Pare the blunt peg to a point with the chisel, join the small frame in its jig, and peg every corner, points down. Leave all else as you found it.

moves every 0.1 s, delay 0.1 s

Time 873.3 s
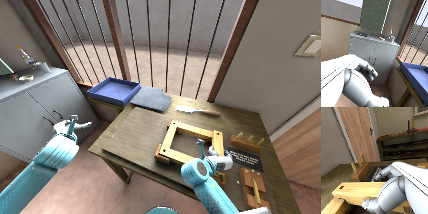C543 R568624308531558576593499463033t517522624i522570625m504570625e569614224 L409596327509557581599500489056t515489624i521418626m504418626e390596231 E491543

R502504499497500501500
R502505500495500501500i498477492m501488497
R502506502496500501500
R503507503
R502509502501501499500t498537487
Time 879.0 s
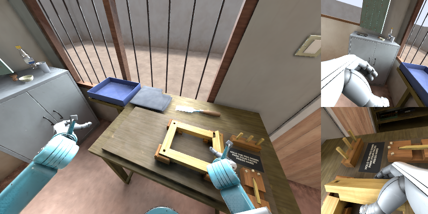C543 R569630307500559581581548466057t515511624i521583625m504582625e574610214 L409596327509557581599500489056t515489624i521418626m504418626e390596231 E491543

hold
Rt500501500i500495500
Ri500495500m500496500
Rt500499500i500495500m500496500
Ri500495500m500496500
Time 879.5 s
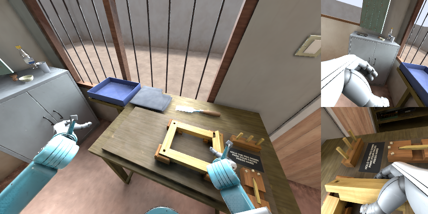C543 R569630307500559581581548466049t515512624i521576625m504576625e574610214 L409596327509557581599500489056t515489624i521418626m504418626e390596231 E491543

Ri500496500m500496500
Ri500496500m500496500
Ri500496500m500496500
Ri500496500m500496500
Ri500496500m500496500
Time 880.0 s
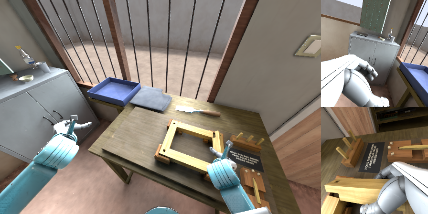C543 R569630307500559581581548466043t515511624i521569625m505570625e574610214 L409596327509557581599500489056t515489624i521418626m504418626e390596231 E491543

Ri500496500m500496500
Ri500496500m500496500
Ri500496500m500496500
Ri500496500m500496500
Ri500501500m500496500
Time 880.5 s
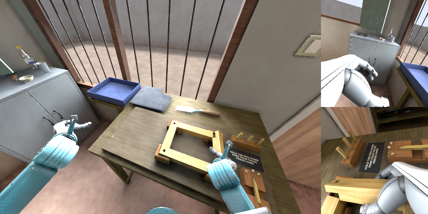C543 R569630307500559581581548466037t515511624i521564625m505564625e574610214 L409596327509557581599500489056t515489624i521418626m504418626e390596231 E491543

Ri500501500m500496500
Rm500496500
Rm500496500
Rt500511499i500495498m500499499
Rt501526496i499486495m500495497
Rt503538491i499479492m500490495
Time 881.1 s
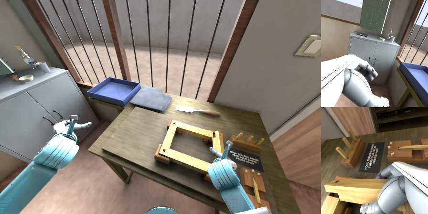C543 R569630307500559581581548466033t515513624i521563625m505560625e574610214 L409596327509557581599500489056t515489624i521418626m504418626e390596231 E491543

Rt504539489i499477491m500488495
Rt504538488i499475490m500487494
Rm501490495
Ri498474489m501492496
hold
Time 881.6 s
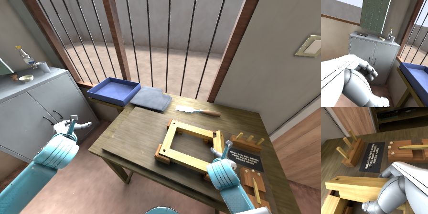C543 R569630308499558581581548466025t515519624i517562625m504555624e574610214 L409596327509557581599500489056t515489624i521418626m504418626e390596231 E491543

hold
Rt501533490i495474488m500498499
hold
R501495501502500498500
R500485500502500497500
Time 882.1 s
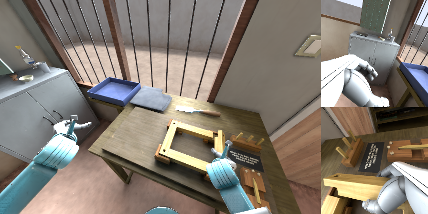C543 R569630307500559581581547465019t516522623i522562625m504551621e574610214 L409596327509557581599500489056t515489624i521418626m504418626e390596231 E491543

R500480500501500494500e499503508
R499484500500500492500e500504511
R499490501498500488500t503526492i498474488m500498499e499504512
R499493501497500486500t504529491i498472487m500496499e498503512
R499497501497500484500e498503512
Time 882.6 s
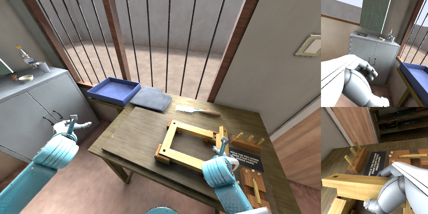C543 R569622307509559580587535465018t514524623i524562625m504552622e573612218 L409596327509557581599500489056t515489624i521418626m504418626e390596231 E491543

R500501500496501482500
R500502500496501483500m501497498
R499502500497500485500
R499502500498500488500
R500502500498500492500
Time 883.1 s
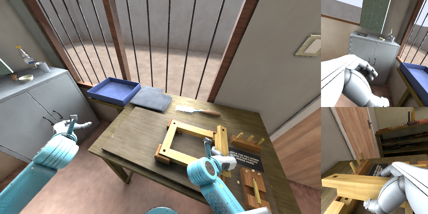C543 R570623307527558577593506463018t514524623i523562625m505552623e572613223 L409596327509557581599500489056t515489624i521418626m504418626e390596231 E491543

R500501501499500495500
hold
hold
hold
R499501499497502497500e492501501
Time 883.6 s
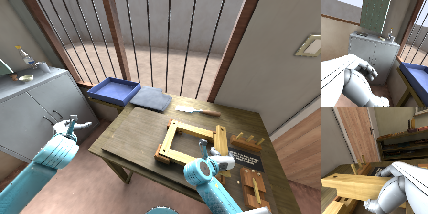C543 R570623308531557576593500463018t514524623i523562625m505552623e571613224 L409596327509557581599500489056t515489624i521418626m504418626e390596231 E491543

R499502499494503493500e483502501
R499503500492504490500t505529491i497471486m500497499
R500503500492504490500e482502504
R500503500493504490500e480501501
R499503500493503490500
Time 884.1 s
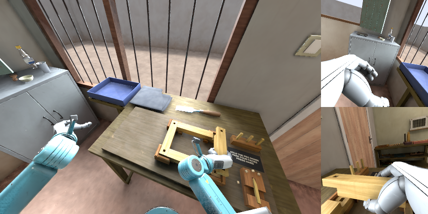C543 R570625307543560567589483458018t515524623i521562625m504552623e565615226 L409596327509557581599500489056t515489624i521418626m504418626e390596231 E491543

R499503500493503490500e484501503
R499503500493503491500e481501501
R499502500496502495500
hold
hold
